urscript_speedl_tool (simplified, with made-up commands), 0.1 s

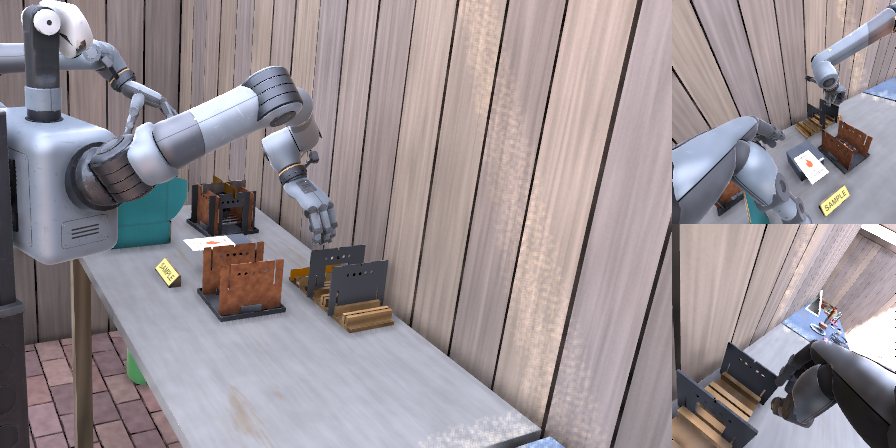R 22 569 1539, 20 98 1, 59 -11 -80, 15, tips 17 31 123, 25 63 125, 6 62 124, -14 63 121. L -413 420 1758, 18 89 -43, -95 4 -31, 96, tips 17 13 122, 29 -106 123, 6 -107 125, -18 -107 121. Camera 751, 3 33 94, 100 -10 0

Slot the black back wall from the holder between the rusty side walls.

right: speedl(in_tool([0.149, 0.151, 0.027, 0.09, -0.46, -0.06]), a=5)
right: rq_move(215)
right: set_thumb([0.000, 0.000, 0.000])
right: set_index([0.000, 0.000, 0.000])
right: set_middle([0.000, 0.000, 0.000])
right: set_ring([0.000, 0.000, 0.000])
left: speedl(in_tool([0.000, 0.000, 0.000, 0.00, 0.00, 0.00]), a=5)
left: rq_move(0)
left: set_thumb([0.000, 0.000, 0.000])
left: set_index([0.000, 0.000, 0.000])
left: set_middle([0.000, 0.000, 0.000])
left: set_ring([0.000, 0.000, 0.000])
